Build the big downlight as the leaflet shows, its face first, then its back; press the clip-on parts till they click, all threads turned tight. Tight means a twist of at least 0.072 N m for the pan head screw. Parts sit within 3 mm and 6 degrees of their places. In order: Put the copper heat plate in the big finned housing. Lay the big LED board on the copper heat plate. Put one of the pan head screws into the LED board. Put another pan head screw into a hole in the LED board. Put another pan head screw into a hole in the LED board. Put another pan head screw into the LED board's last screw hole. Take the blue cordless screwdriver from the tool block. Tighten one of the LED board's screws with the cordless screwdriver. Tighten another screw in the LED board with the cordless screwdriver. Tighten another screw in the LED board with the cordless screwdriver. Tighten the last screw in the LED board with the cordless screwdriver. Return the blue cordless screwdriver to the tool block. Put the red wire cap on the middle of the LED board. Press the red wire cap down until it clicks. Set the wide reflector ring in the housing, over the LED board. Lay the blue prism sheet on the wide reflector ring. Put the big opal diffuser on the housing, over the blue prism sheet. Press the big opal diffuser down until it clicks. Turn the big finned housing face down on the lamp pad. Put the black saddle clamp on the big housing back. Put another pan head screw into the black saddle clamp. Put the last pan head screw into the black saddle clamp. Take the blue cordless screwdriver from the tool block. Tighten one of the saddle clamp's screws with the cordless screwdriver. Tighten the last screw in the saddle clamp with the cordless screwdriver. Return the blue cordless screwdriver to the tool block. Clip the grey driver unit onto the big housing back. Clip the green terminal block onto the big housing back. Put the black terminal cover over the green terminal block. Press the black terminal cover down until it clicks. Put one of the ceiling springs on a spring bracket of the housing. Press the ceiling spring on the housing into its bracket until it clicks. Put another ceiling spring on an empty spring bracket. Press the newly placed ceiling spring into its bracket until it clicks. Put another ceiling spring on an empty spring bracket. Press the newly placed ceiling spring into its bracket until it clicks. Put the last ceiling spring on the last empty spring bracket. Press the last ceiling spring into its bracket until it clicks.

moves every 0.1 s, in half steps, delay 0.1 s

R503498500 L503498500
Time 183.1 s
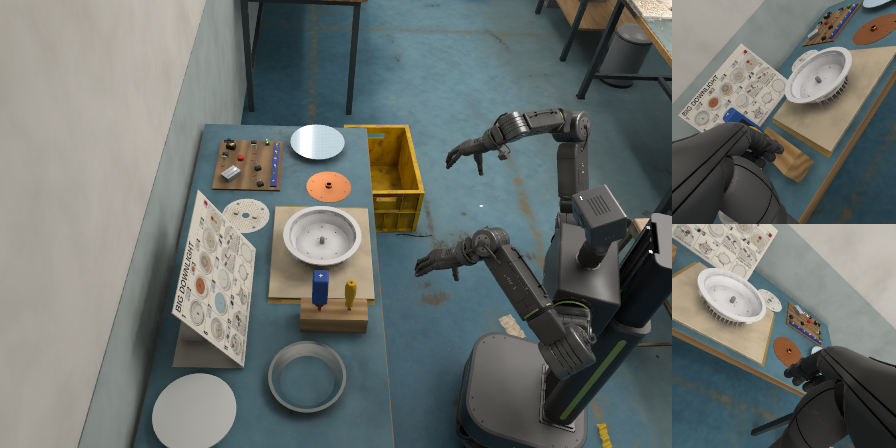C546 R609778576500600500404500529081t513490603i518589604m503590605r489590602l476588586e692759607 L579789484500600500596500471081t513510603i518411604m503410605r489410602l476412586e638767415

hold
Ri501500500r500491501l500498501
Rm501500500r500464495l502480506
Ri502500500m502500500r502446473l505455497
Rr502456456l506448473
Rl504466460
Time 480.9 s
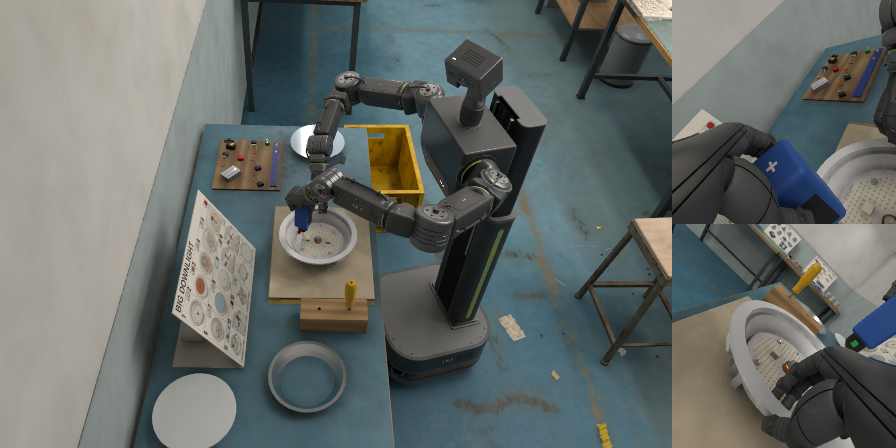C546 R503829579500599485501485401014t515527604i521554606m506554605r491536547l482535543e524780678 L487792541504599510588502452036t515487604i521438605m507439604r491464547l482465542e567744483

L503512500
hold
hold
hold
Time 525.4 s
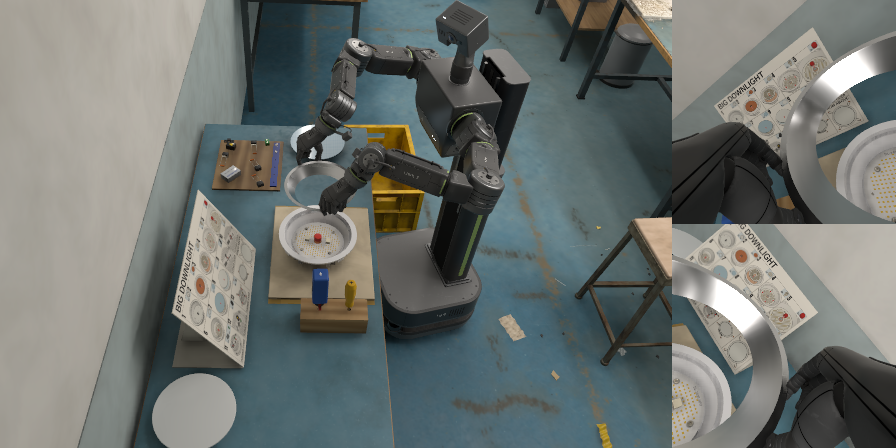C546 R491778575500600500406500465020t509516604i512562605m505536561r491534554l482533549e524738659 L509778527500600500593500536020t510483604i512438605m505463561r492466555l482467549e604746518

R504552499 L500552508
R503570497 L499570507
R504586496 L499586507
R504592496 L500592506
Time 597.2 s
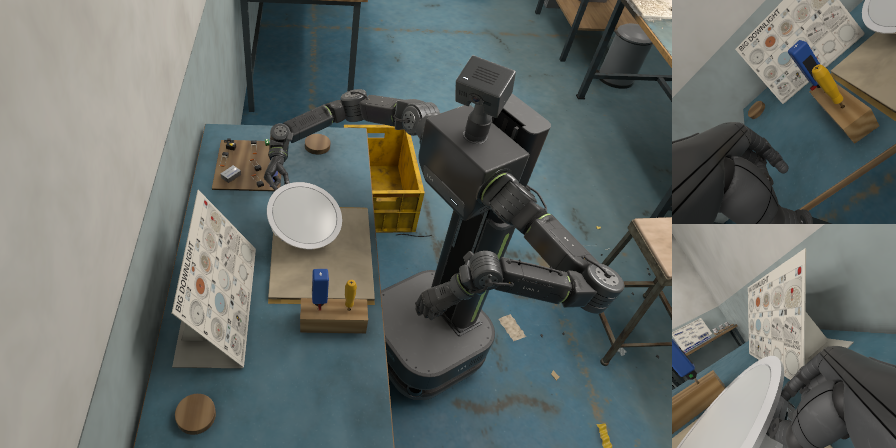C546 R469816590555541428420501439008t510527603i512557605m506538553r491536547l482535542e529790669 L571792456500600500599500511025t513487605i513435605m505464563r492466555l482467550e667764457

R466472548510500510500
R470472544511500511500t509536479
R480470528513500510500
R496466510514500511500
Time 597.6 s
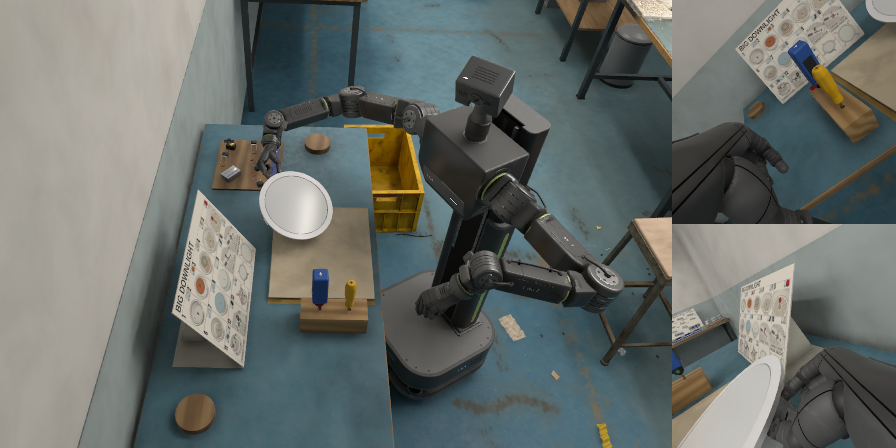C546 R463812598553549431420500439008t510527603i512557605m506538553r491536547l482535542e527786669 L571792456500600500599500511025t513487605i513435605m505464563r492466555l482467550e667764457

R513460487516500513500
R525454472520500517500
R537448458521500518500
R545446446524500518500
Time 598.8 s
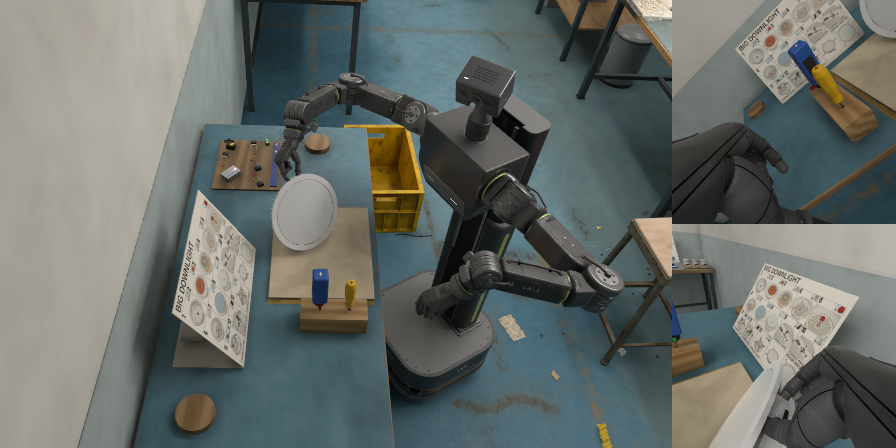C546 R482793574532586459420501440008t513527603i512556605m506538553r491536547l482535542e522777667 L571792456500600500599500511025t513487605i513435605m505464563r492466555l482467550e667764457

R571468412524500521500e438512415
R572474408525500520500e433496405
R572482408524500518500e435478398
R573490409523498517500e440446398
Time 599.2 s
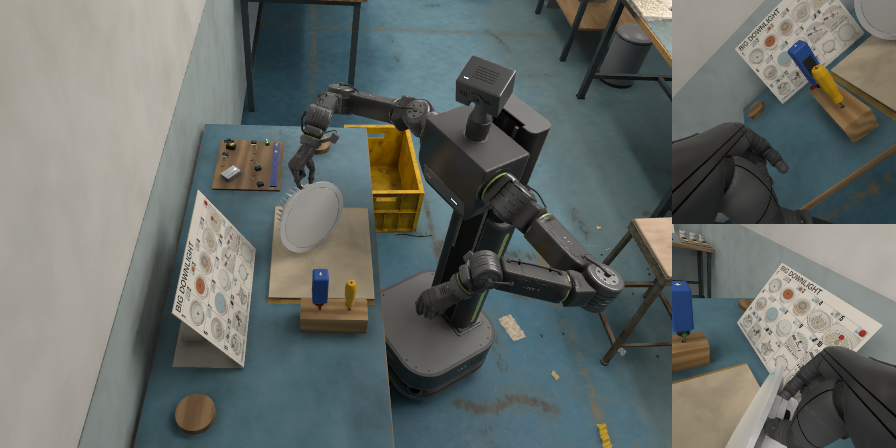C546 R493788559521594473420500440008t512527603i512556605m506538553r491536547l482535542e511777652 L571792456500600500599500511025t513487605i513435605m505464563r492466555l482467550e667764457

R573500409523498517500e447412403
R572508411523498517500e457390398 Le499498499
R568518415524500518500e467382391
R565526418524500518500e480384381
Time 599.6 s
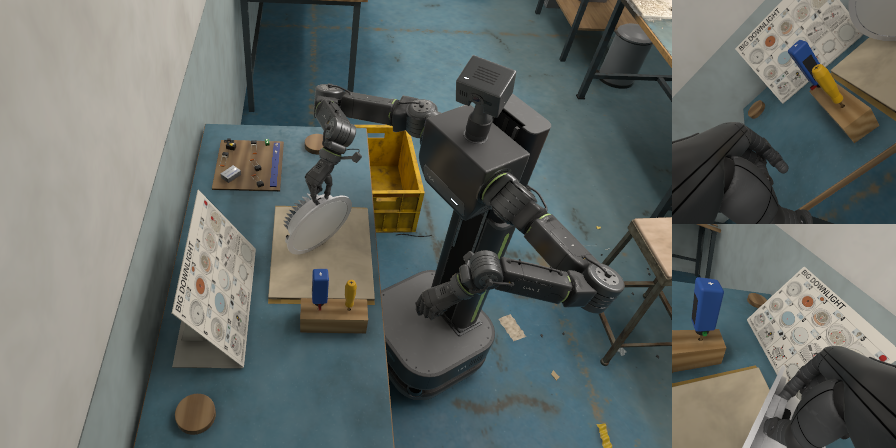C546 R505788544512598486421501439008t513527604i512556605m506538553r491536547l482535542e503761635 L571792456500600500599500511025t513487605i513435605m505464563r492466555l482467550e667764457

R563538422524500518500e496392366
R561546425523500517500e508404361
R558552431521500518500e520424359
R552558436518500516500e529442363
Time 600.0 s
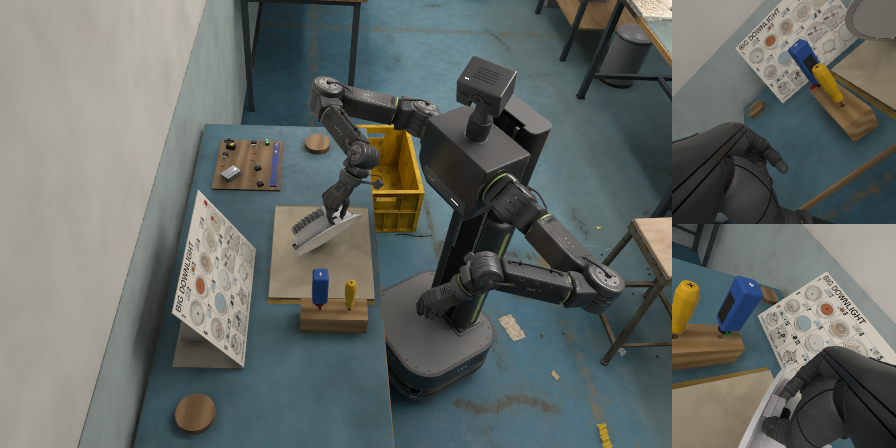C546 R515794530500600500421500439008t515526604i512556605m506538553r491536547l482535542e503744612 L572792455500600500599500511025t513487605i513435605m505464563r492466555l482467550e667764457

R549564442520500514500e538454366
R547568448518500513500t502537478e548462370
R540566458517500511500e549470385
R530564467514500511500i510457472e548480401
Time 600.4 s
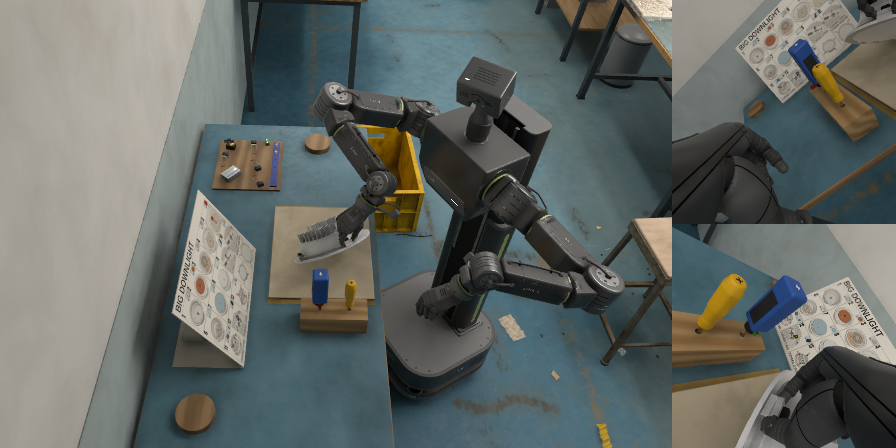C546 R523806520491599512421500439008t515526604i512556605m506538553r491536547l482535542e510736590 L571792455500600500599500511025t513487605i513435605m505464563r492466555l482467550e667764457

R524562476513500510500e547490414 L503498503500500500500
R518564484513500510500e545496424 L501498504
R508562497513500507500e539500438
R499558507513500507500e527510453
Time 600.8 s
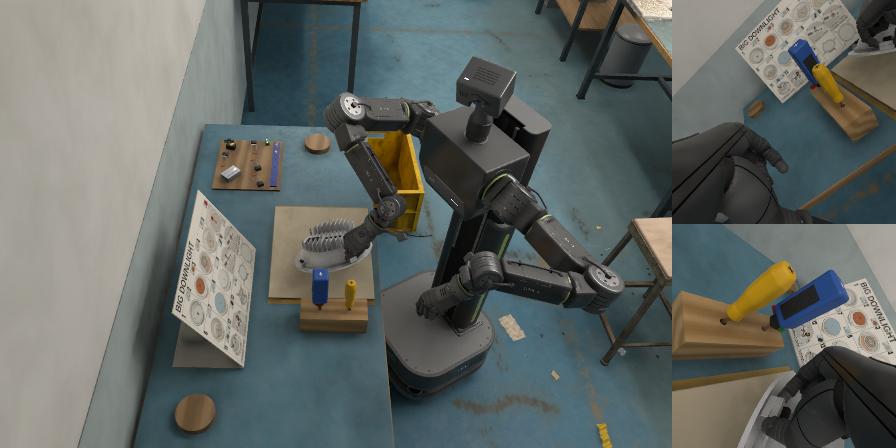C546 R526817516484597520420500439008t515526604i512556605m506538553r491536547l482535542e518735576 L571792455500600500599500511025t513487605i513435605m505464563r492466555l482467550e667764457

R492556517511500508500
R489556520510500507500e497544477
R490554521510500507500e487556487
R490548518510500507500t502537479e487556490
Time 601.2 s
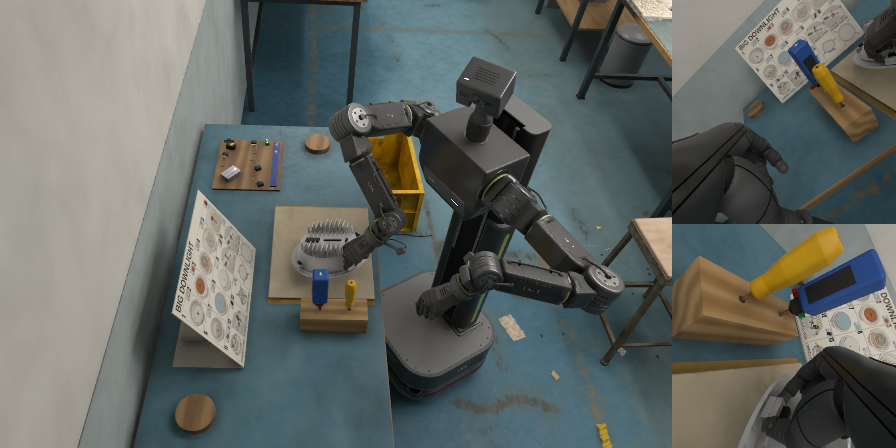C546 R524827518480594527420500440008t515526604i512556605m506538553r491536547l482535542e518740572 L571792455500600500599500511025t513487605i513435605m505464563r492466555l482467550e667764457

R490544518510500507500e490556490
R490542518507500507500
R492540517506500506500
R496534513504500504500
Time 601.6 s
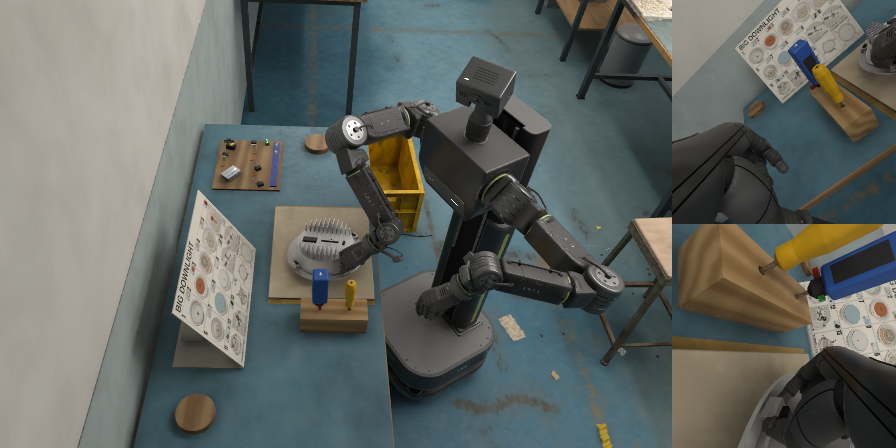C546 R522835521476592532420500440008t515526604i512556605m506538553r491536547l482535542e517749570 L571792455500600500599500511025t513487605i513435605m505464563r492466555l482467550e667764457

R499526507504500504500
R501520504
R501516504
R500512503501500501500t501537479i510456471
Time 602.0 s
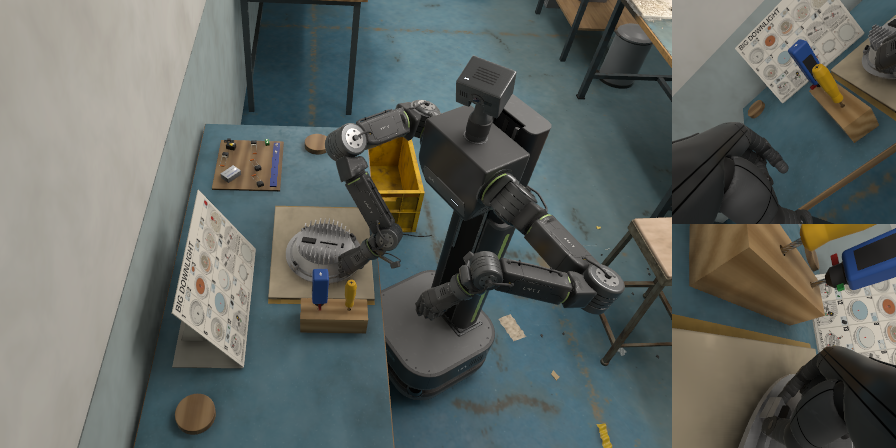C546 R522841522474590534420500440008t515526604i512556605m506538553r491536547l482535542e518752569 L571792455500600500599500511025t513487605i513435605m505464563r492466555l482467550e667764457

R500506503 L501498504
hold
hold
hold
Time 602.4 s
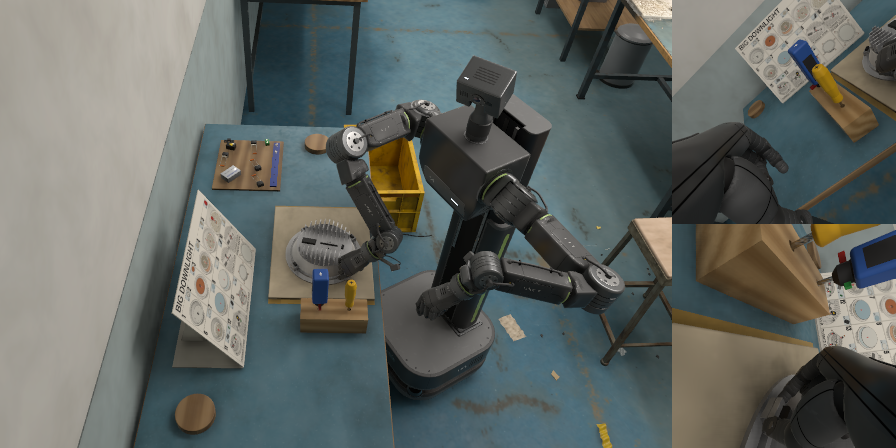C546 R522842522473590535420500440008t514526604i512556605m506538553r491536547l482535542e518753568 L571792455500600500599500511025t513487605i513435605m505464563r492466555l482467550e667764457

R500496503
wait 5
R501496501
Rt500537479
Rt501536481i509458473
R500498503t499519493i504477491
Rt501500500i500500501
Rt500499500i500501500
Ri500502500
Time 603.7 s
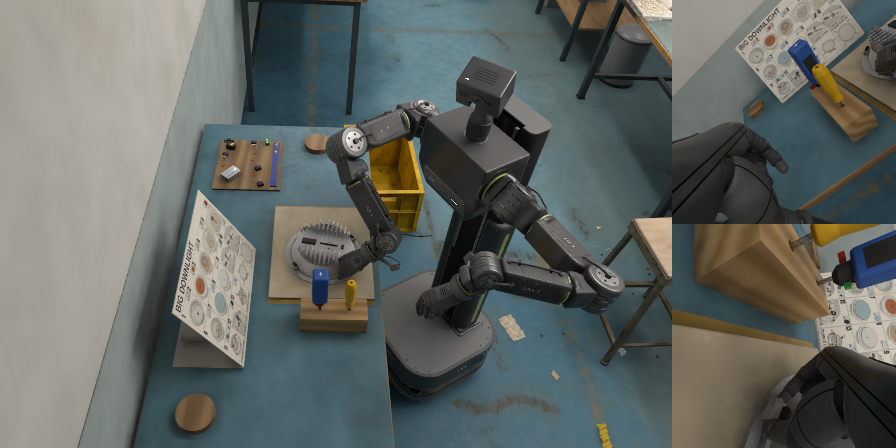C546 R521842522474590535420500440011t514524604i512558606m506538553r491536547l482535542e518753568 L571792455500600500599500511025t513487605i513435605m505464563r492466555l482467550e667764457

Rt500499499i500502499
Rt500498500i500503500
Rt499489500i500509500m500499504r500500502l500499501
Ri501507500m500498506r500498505l501498504
Rt499493500i501503500m500498506r500499503l500499503
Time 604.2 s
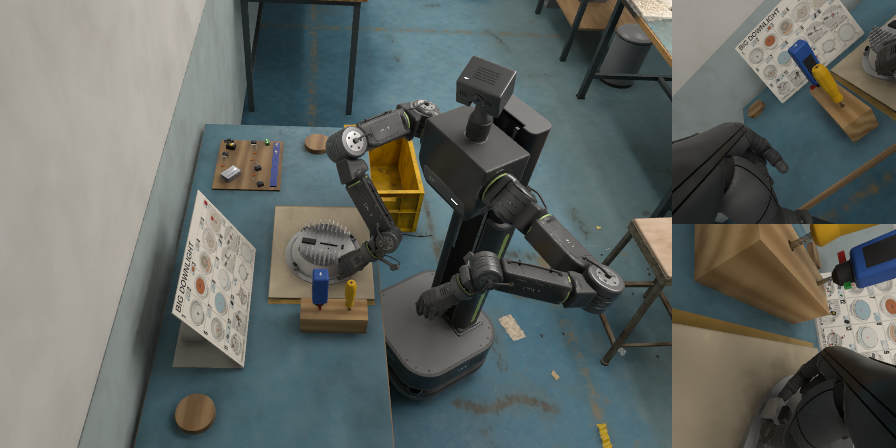C546 R521842522474590535420500440020t514518604i512564605m506537555r491536548l481535543e518753568 L571792455500600500599500511025t513487605i513435605m505464563r492466555l482467550e667764457

Ri500499500m499500505r501498504l501499505
Rm499501504r501499503
Rl501499503
Rr500500502l500499502
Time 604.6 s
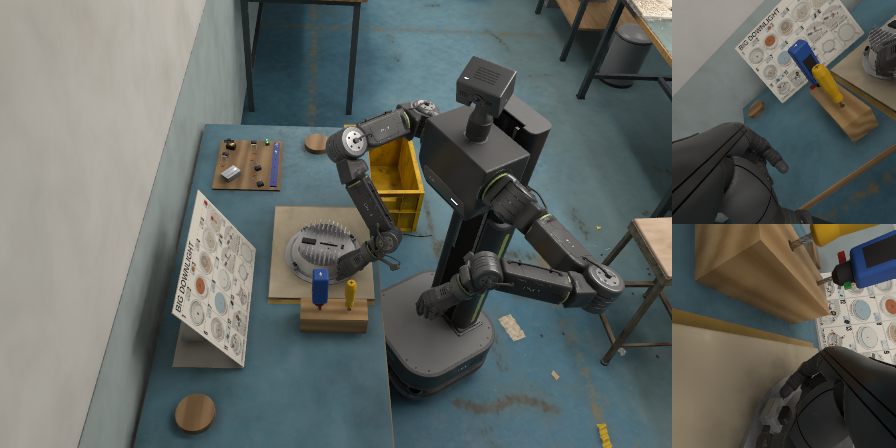C546 R521842522474590535420500440024t513514604i513565605m505537561r492534553l482533548e518753568 L571792456500600500599500511025t513487605i513435605m505464563r492466555l482467550e667764457

Rl500500501
R504490499r499500502l500500501
R510476493e510478493
R516462487r500500501e517466489
R517452483e520458489
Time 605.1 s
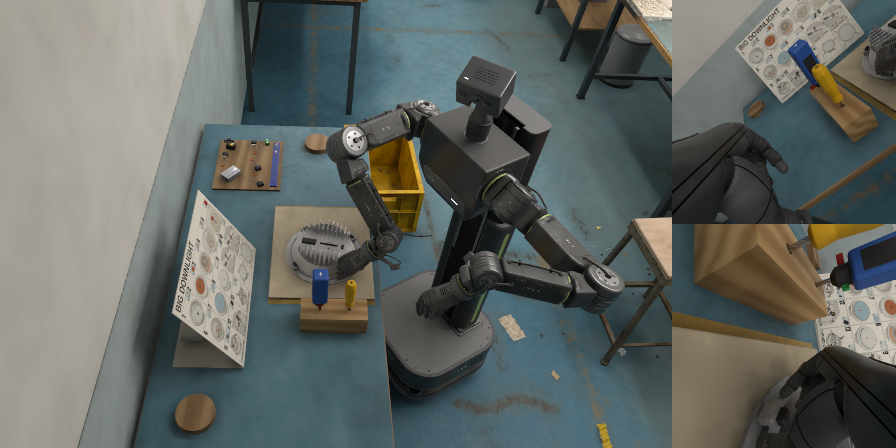C546 R522840521474590535420500440024t513514604i512565605m505537562r491534555l482533550e519750567 L571792456500600500599500511025t513487605i513435605m505464563r492466555l482467550e667764457

R513458487
R507474493
hold
R501496501
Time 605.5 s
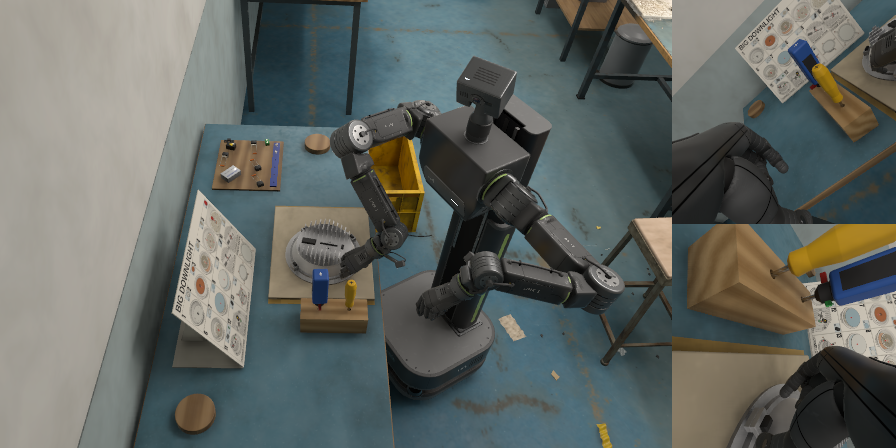C546 R524834518474590535420500440024t513514604i512565605m505537562r492534556l482533550e521746567 L571792455500600500599500511025t513487605i513435605m505464563r492466555l482467550e667764457

hold
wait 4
R499500504
hold
hold
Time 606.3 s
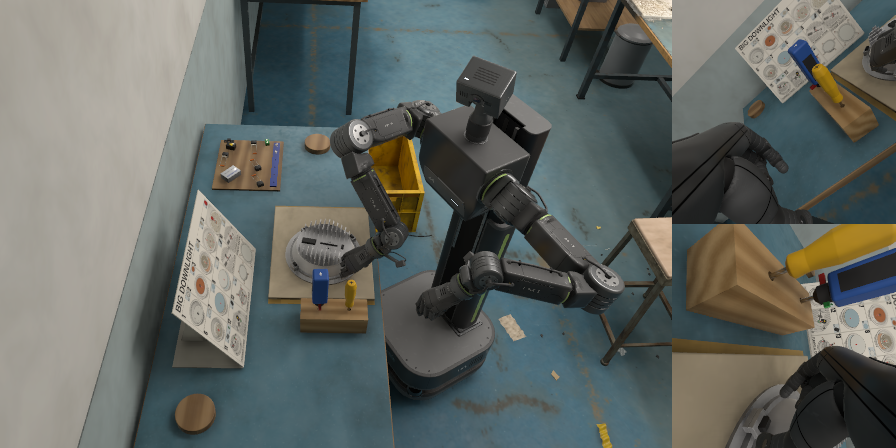C546 R524834518474590535420500440024t513514604i512565605m505537562r492534556l482533550e521746567 L571792455500600500599500511025t513487605i513435605m505464563r492466555l482467550e667764457

hold
R500478506500502500500t499503500i500497500
R494456511499504499500t499504500i500495500e497464517
R480432528496508496500t500504500e489442540
R463420548493510496500t500504500i500495500e492414557
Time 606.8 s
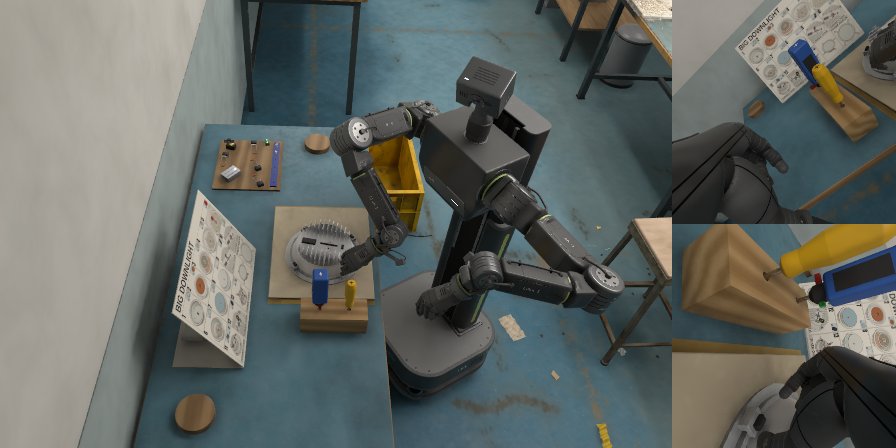C546 R523830519474590535420500441020t512516604i513562605m505537562r492534556l482533550e520741570 L571792455500600500599500511025t513487605i513435605m505464563r492466555l482467550e667764457

R446426571492512494500i500496500e489406576
R431440589492514494500t500503500e480418596
R424460602493514493500t500503500i500496499
R418474608492514494500t501516496i502483495m500500498r500500498l500500498
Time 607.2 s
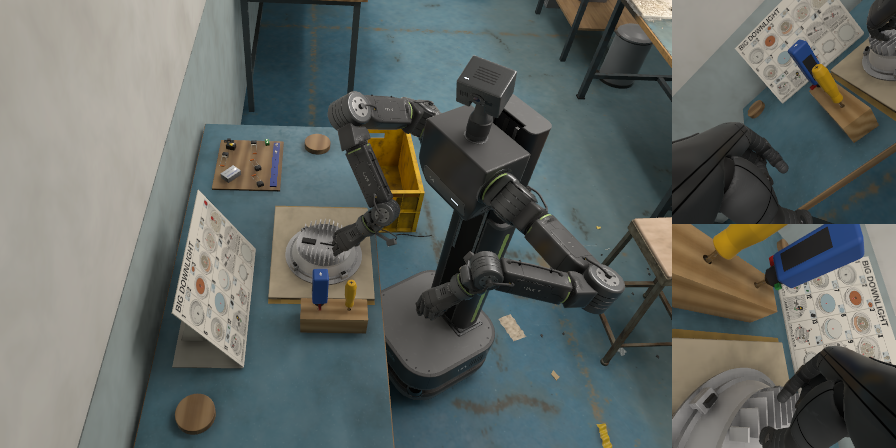C546 R514818531480593532416500446015t513520604i513558605m505537562r492534556l482533550e516728585 L571792456500600500599500511025t513487605i513435605m505464563r492466555l482467550e667764457

R415490610493514496500t500500501i500499500m500500501r499500500l501500500
R415498610493516496500t501510498i501491498m500500499r500500499l500500499e468496623
R415506610493516496500t500493502i499509503m500500501r500500501l500500501e475504622
R417510609492514494500e476522632
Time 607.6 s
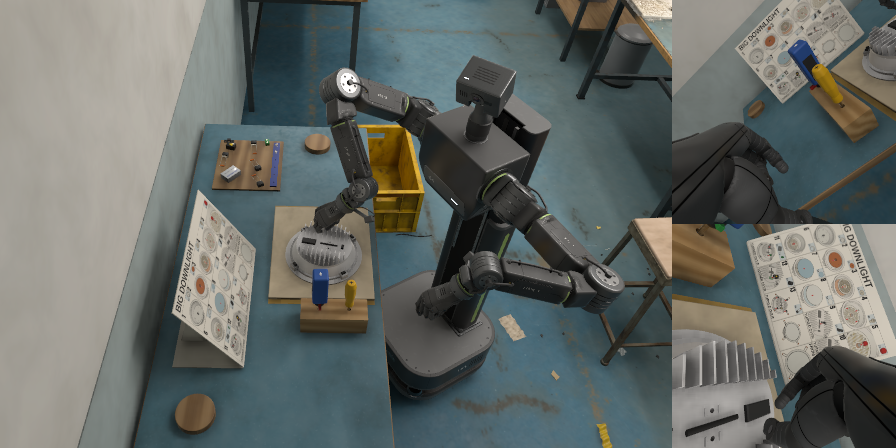C546 R500817549485595529412500453003t513528603i514549604m505537561r492534555l482533549e510726606 L571792456500600500599500511025t513487605i513435605m505464563r492466555l482467550e667764457

R418518610490514496500t499493501e473554649
R418522610492514497500e478582658
R418526610492514497500e490600660
R418528610492514497500e507604651
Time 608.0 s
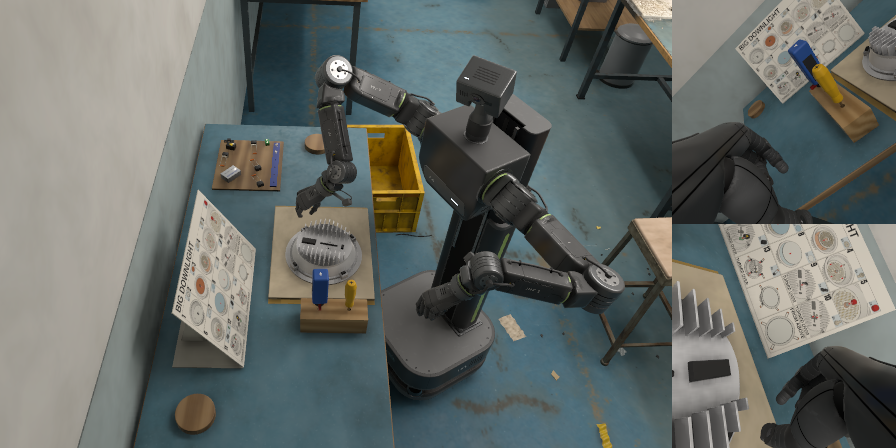C546 R486820567490596524408501460013t513521604i513556606m505537562r492534555l482533550e507737633 L571792456500600500599500511025t513487605i513435605m505464563r492466555l482467550e667764457

R418530608490514499500e523602641
R420534609490514499500e534598622
R420536609490516499500e540588602
R421538608490516499500e543574585
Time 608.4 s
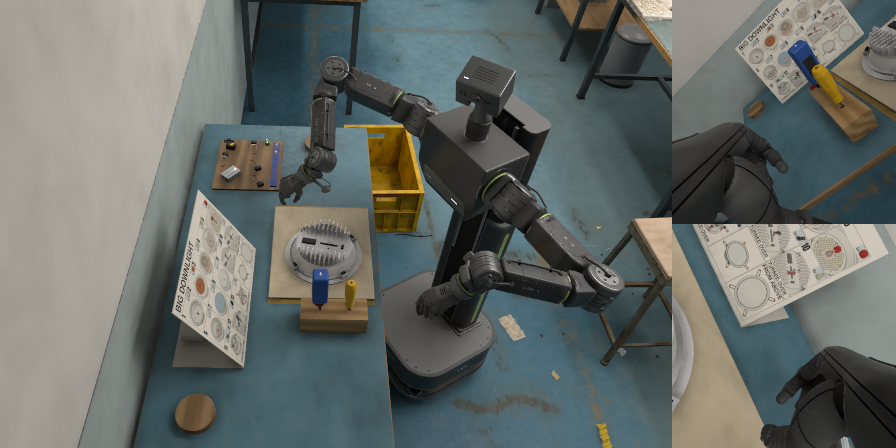C546 R473825584494598520405501468013t512521604i513557606m505537562r492534555l482533550e512754655 L571792456500600500599500511025t513487605i513435605m505464563r492466555l482467550e667764457

R425540601492514500500e535554561
R435538588493512499500
R452534565494508500500
R468528544494506500500
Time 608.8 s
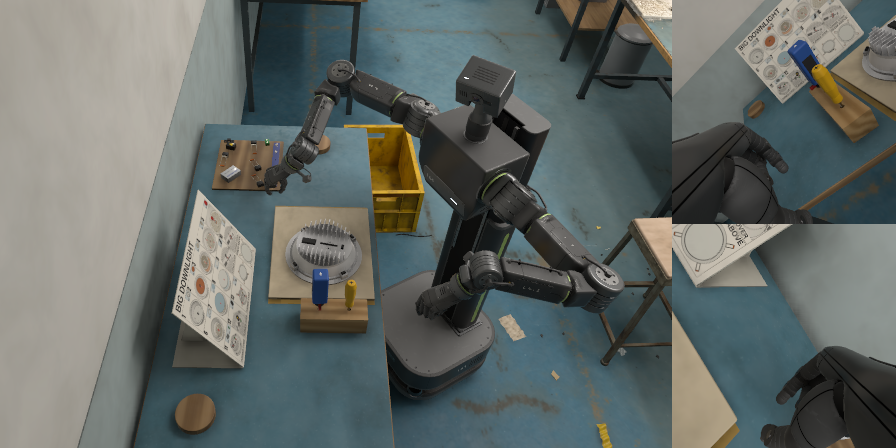C546 R460832600497599515403501476013t512521604i513557606m505537562r492534555l482533550e517761664 L571792456500600500599500511025t513487605i513435605m505464563r492466555l482467550e667764457

R483516523
R494508511499502501500
hold
hold
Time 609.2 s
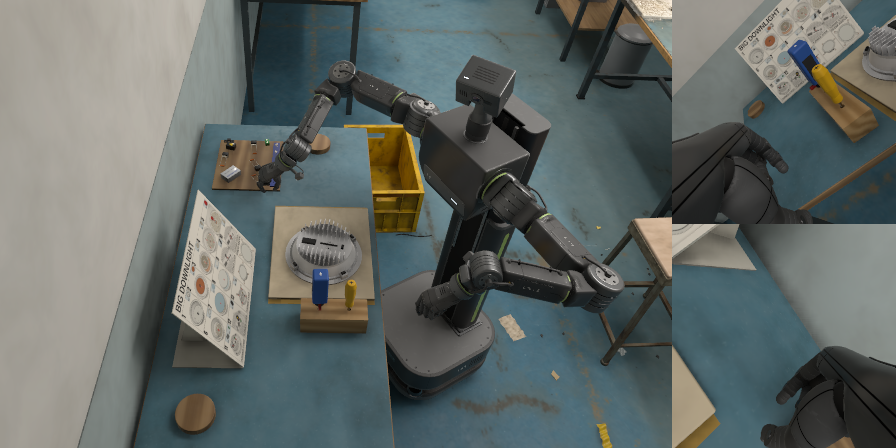C546 R457835605497599513403500478013t512521604i513557606m505537562r492534555l482533550e518762664 L571792456500600500599500511025t513487605i513435605m505464563r492466555l482467550e667764457

hold
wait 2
R501498499
hold
R501498499
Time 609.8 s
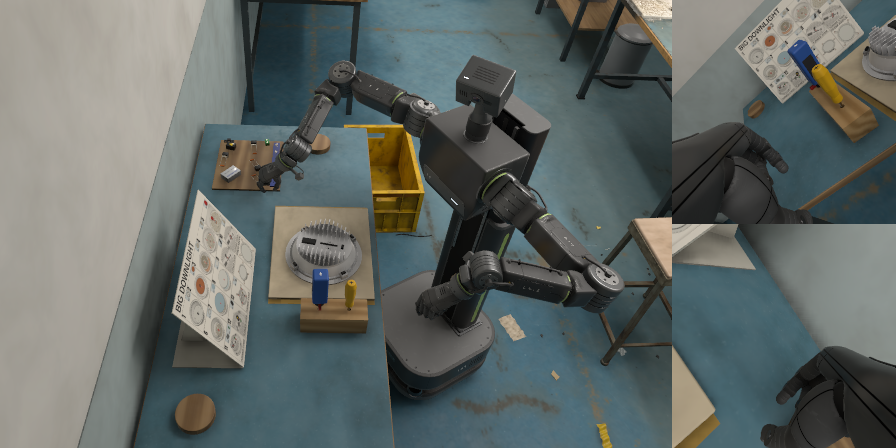C546 R457835604497599514403500478013t512521604i513557606m505537562r492534555l482533550e518762664 L571792456500600500599500511025t513487605i513435605m505464563r492466555l482467550e667764457

hold
hold
B500499500
B499492500
B496479500
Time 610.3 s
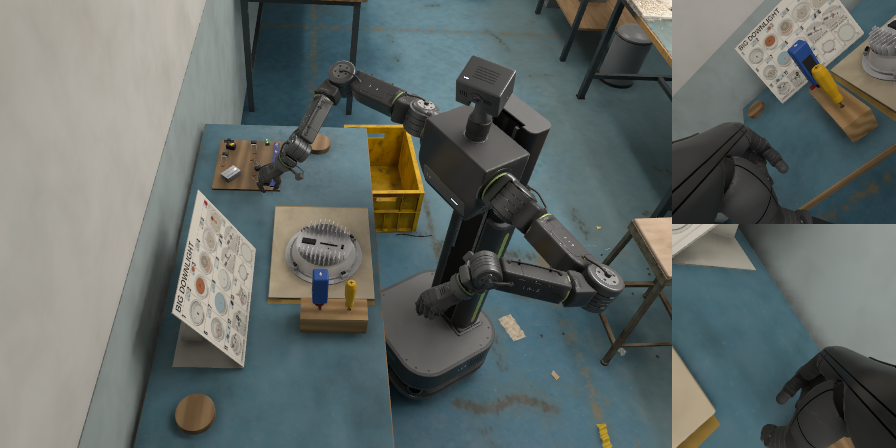C546 R457835605497599514403500478013t512521604i513557606m505537562r492534555l482533550e517762665 L571792456500600500599500511025t513487605i513435605m505464563r492466555l482467550e667764458

B494464500
B492452500
B491445500
B490443501
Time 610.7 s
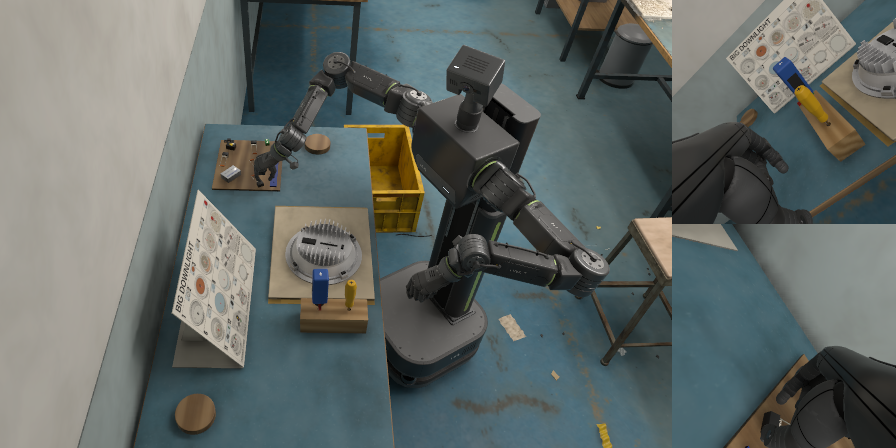C546 R450835624497599513402500478013t512521604i513557606m505537562r492534555l482533550e510762683 L564792475500600500599500511025t513487605i513435605m505464563r492466555l482467550e660764476

B491446501
B492453500
B494464500
B497479500
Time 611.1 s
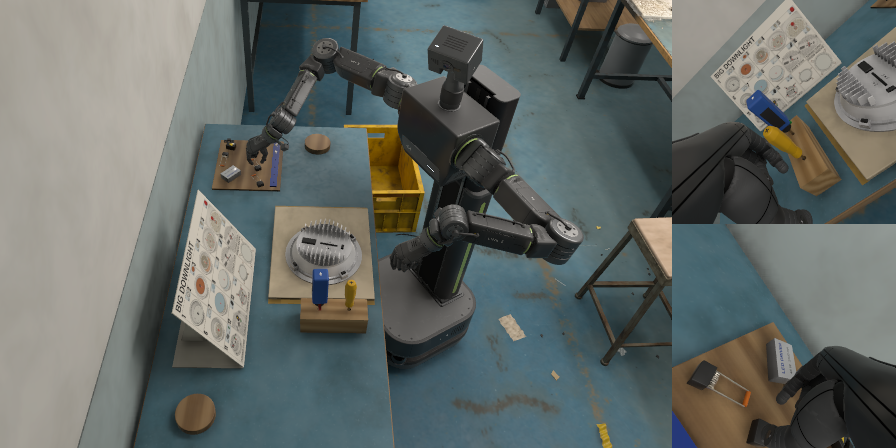C546 R442835643497599513403500478013t512521604i513557606m505537562r492534555l482533550e502762702 L556791495501600500599499511025t513487605i513435605m505464563r492466555l482467550e652764496

hold
hold
hold
hold
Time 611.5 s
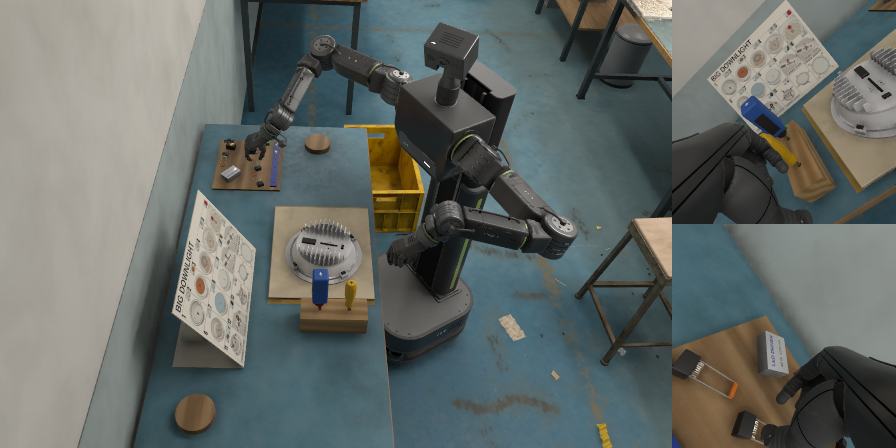C546 R442835643497599514403500477013t512521604i513557606m505537562r492534555l482533550e502762704 L556792495500600501599500511025t513487605i513435605m505464563r492466555l482467550e652764497

hold
hold
hold
hold
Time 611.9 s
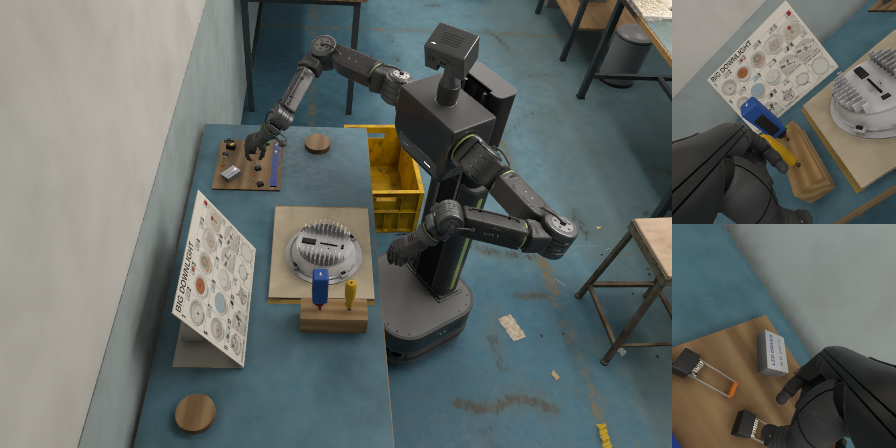C546 R441835644497599513403500478013t512521604i513557606m505537562r492534555l482533550e502762704 L556792496500600500599500511025t513487605i513435605m505464563r492466555l482467550e652764497

hold
hold
hold
R490500516497502500500
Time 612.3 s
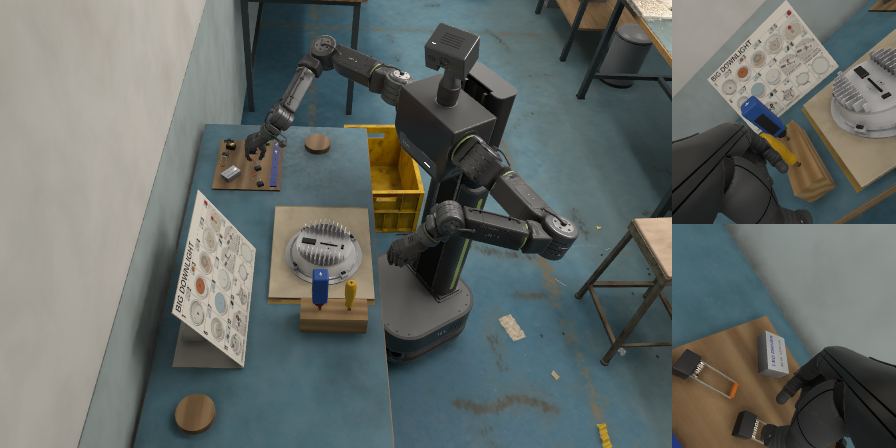C546 R442835644497599514403500478013t512521604i513557606m505537562r492534555l482533550e502762704 L556792496500600500599500511025t513487605i513435605m505464563r492466555l482467550e652764497

R476500533497504500500
R458500557494508500500
R444500574493510499500
R432500588490512499500
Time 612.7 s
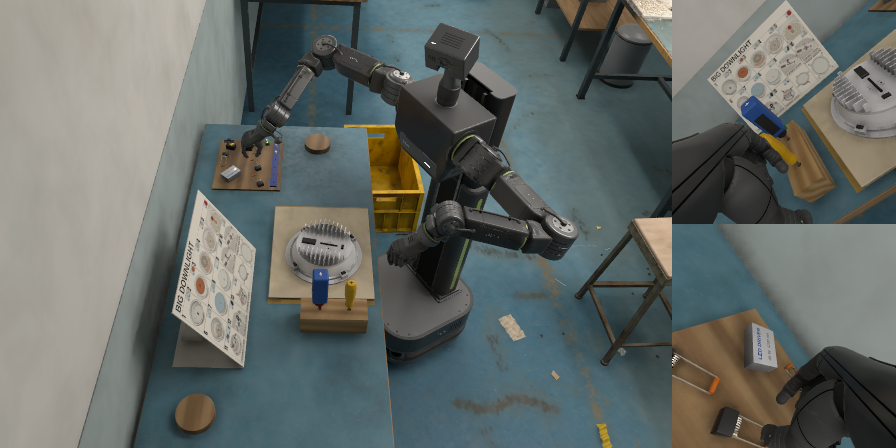C546 R436835651498599511402500481013t512521604i513557606m505537562r492534555l482533550e504763706 L556792496500600500599500511025t513487605i513435605m505464563r492466555l482467550e652764497

R427502596490514499500
R425502598490514499500
R425500598489514500500
R429498591490512501500e490498490
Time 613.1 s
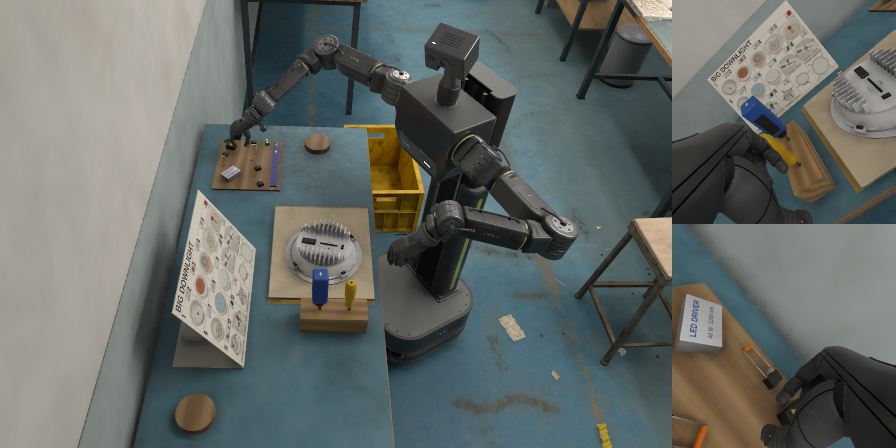C546 R423836667500600505401501489013t512521604i513557606m505537562r492534555l482533550e504764707 L556792496500600500599500511025t513487605i513435605m505464563r492466555l482467550e652764497

R437498584492512503500e484500484
R449498565494510503500e484498482
R465498547496508501500
R480498525
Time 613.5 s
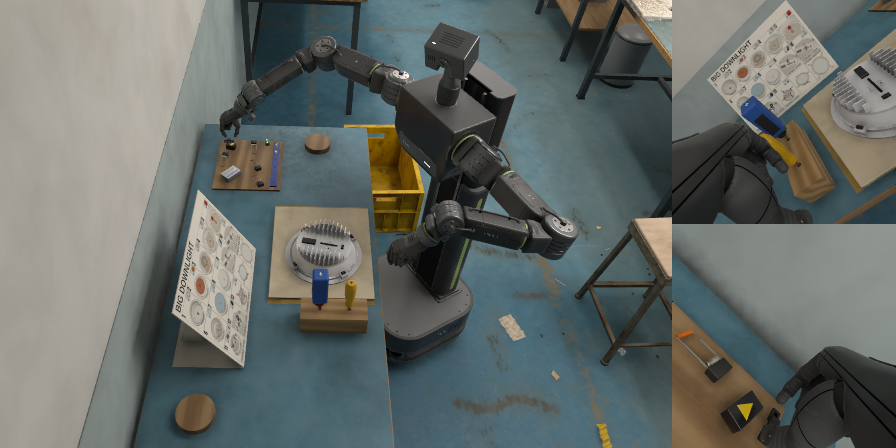C546 R414836679500600500400500495013t512521604i513557606m505537562r492534555l482533550e502764704 L556792496500600500599500511025t513487605i513435605m505464563r492466555l482467550e652764497

hold
hold
R501498501
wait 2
R501516504500504500500
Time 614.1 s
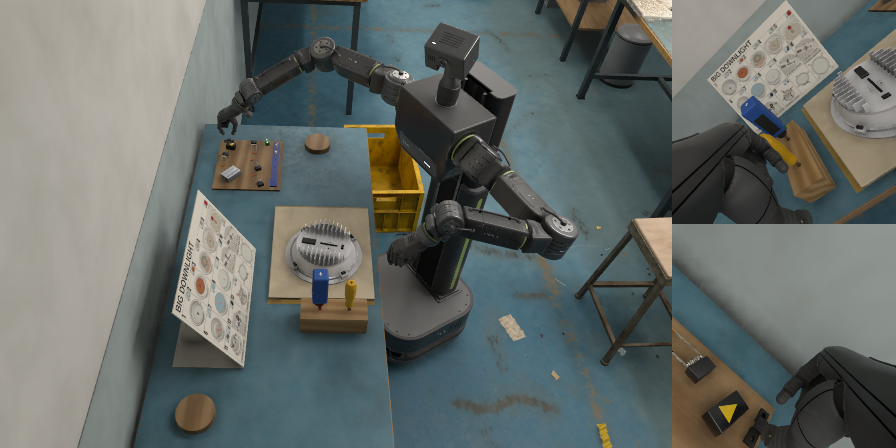C546 R412836681500600500400500496013t512521604i513557606m505537562r492534555l482533550e502764704 L556792496500600500599500511025t513487605i513435605m505464563r492466555l482467550e652764497

R501534510500506500500
R501546510500506500500
R500544506
R501530501
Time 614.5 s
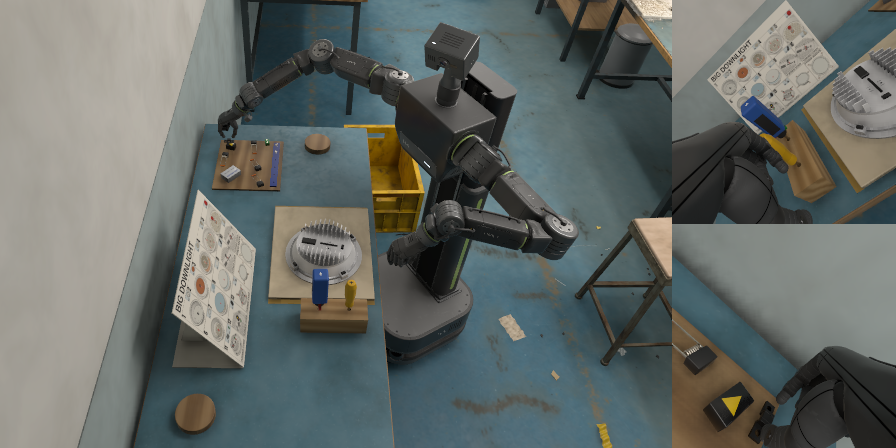C546 R412843682500600500400500498013t512521604i513557606m505537562r492534555l482533550e500766702 L556792496500600500599500511025t513487605i513435605m505464563r492466555l482467550e652764497

hold
R503502500
Rt500503500i500496499
Rt500505500i500493499
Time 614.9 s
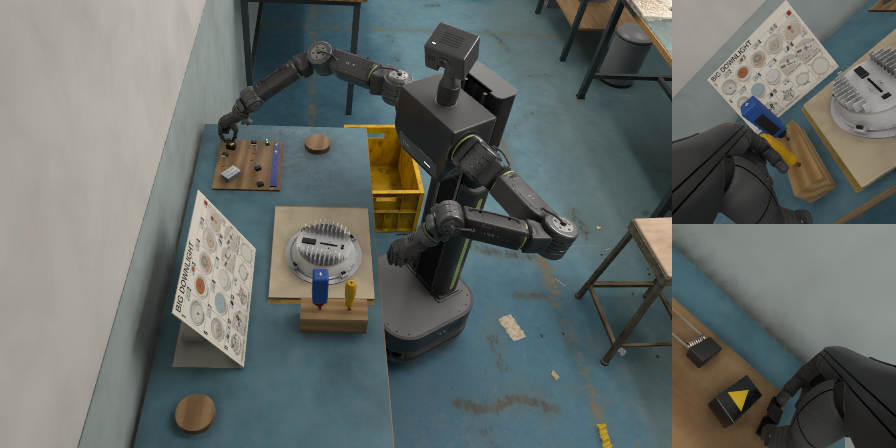C546 R412844682500600500400500499013t512522604i513557606m505537562r492534555l482533550e500766701 L556792496500600500599500511025t513487605i513435605m505464563r492466555l482467550e652764497

Rt500502500i500498499
Rt501503499i501495499
Rt501507498i501491498m500500498r500500498l500500498
Rm500500497
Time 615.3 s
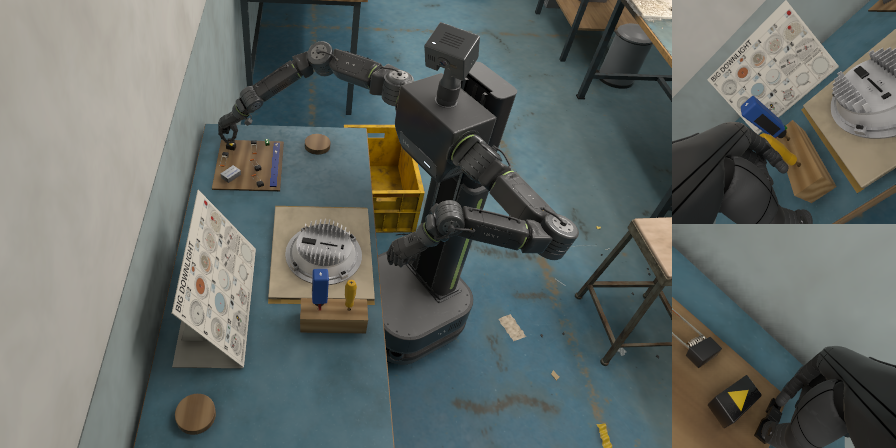C546 R412844682500600500400500499008t513525604i513554605m505537562r492534555l482533550e500766701 L556792496500600500599500511025t513487605i513435605m505464563r492466555l482467550e652764497

Rr500500497l501500498
Rm500500497l501500498
Rr500500498
Rt500506499i501494498m500500497r500500498l500501498
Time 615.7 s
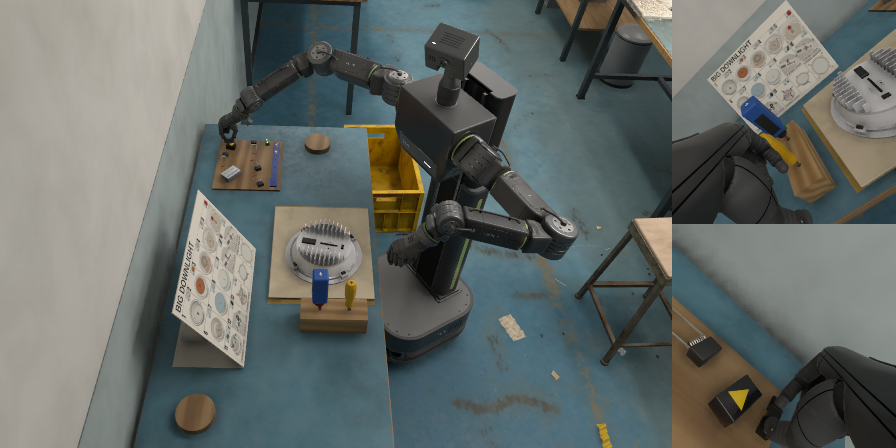C546 R412844682500600500400500499003t513527603i513549605m505537557r492533552l482533547e500767701 L556792496500600500599500511025t513487605i513435605m505464563r492466555l482467550e652764497

Rt500507499i501493498r500500498
Rt500509498i501492497m500500498r500500498l500501498
Rt501510497i502491497m500500498r500501498
Rt501510497i502490497m500500498l500501498
Rm500500498r500501498
Rm500501498
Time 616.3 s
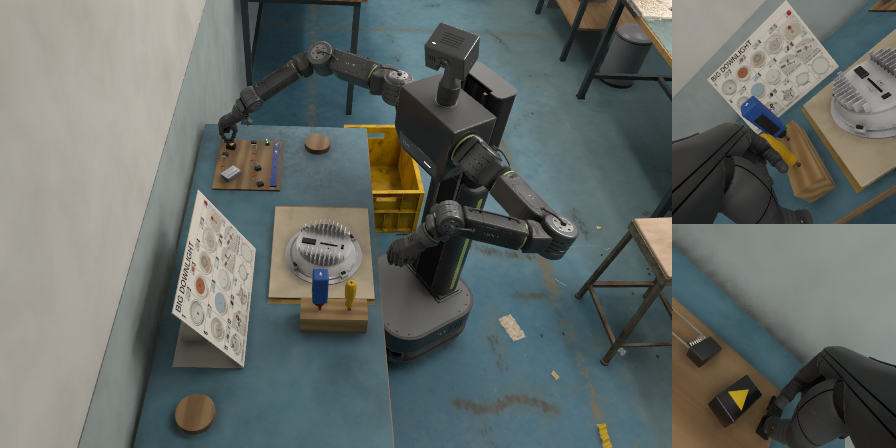C546 R412844682500600500400500499002t513528604i514549605m505537554r492534549l482535544e500766701 L556792496500600500599500511025t513487605i513435605m505464563r492466555l482467550e652764497

R501498501
R501494501
R501488501r499501499l500500499
R503480500
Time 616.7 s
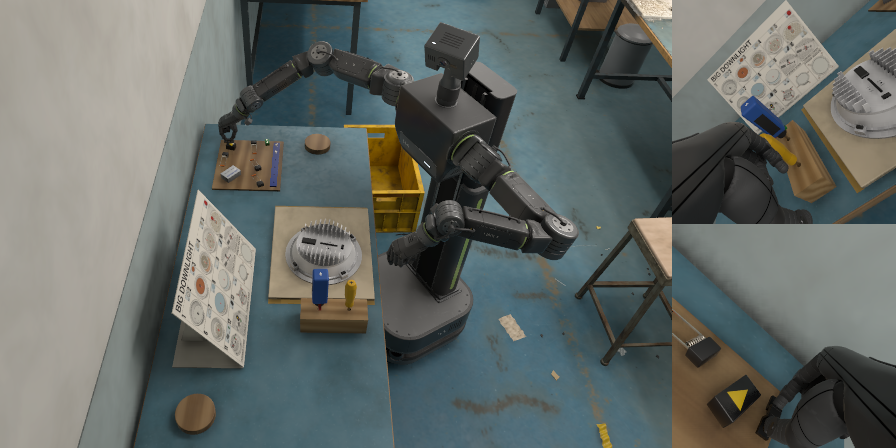C546 R412844682500600500400500499003t513528604i514549605m505538553r492535548l482535543e500766701 L556792496500600500599500511025t513487605i513435605m505464563r492466555l482467550e652764497

R506462494500496500500
R513436484500490500500
R525416469500482500500
R541408445500476500500
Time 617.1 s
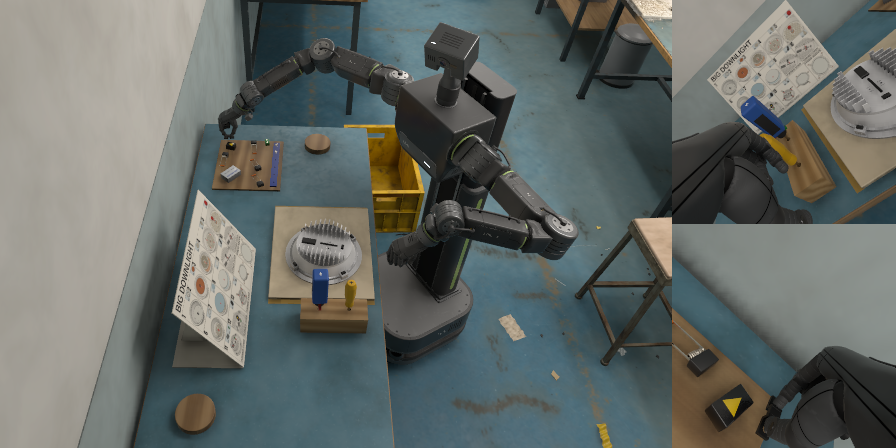C546 R414835680500600500400500494003t513528604i514549605m505538553r491535547l482535543e503764705 L556792496500600500599500511025t513487605i513435605m505464563r492466555l482467550e652764497

R555412425500472500500
R566424411500470500500
R572436402500470500500
R576446395499470499500
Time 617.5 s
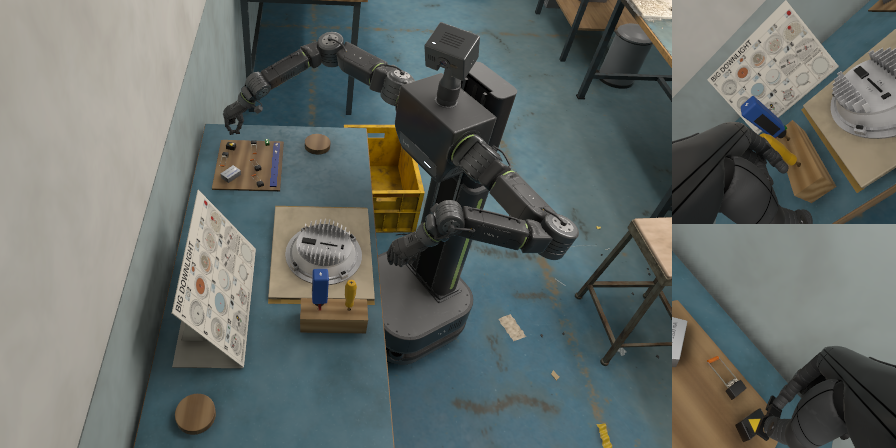C546 R423822666499600500402499478003t513528604i514549605m505538553r491535547l482535543e508762711 L556792496500600500599500511025t513487605i513435605m505464563r492466555l482467550e652764497

R579454392499470499500
R580462391499470499500t502510497r500501500
R580466391499468499500
R582472390499468499500
